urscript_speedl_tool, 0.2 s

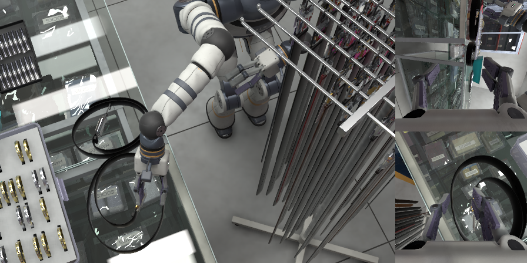R -146 1471 471, -7 85 -53, -99 0 14, 48. L 90 1504 826, -83 31 -46, -27 -95 -15, 91. Camera 1559, -1 91 41, 100 1 0

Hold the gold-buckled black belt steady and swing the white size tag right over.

speedl(in_tool([0.001, 0.047, -0.015, -0.28, 0.00, 0.46]), a=5) # right
rq_move(146) # right
speedl(in_tool([0.000, 0.000, 0.000, 0.00, 0.00, 0.00]), a=5) # left
rq_move(63) # left
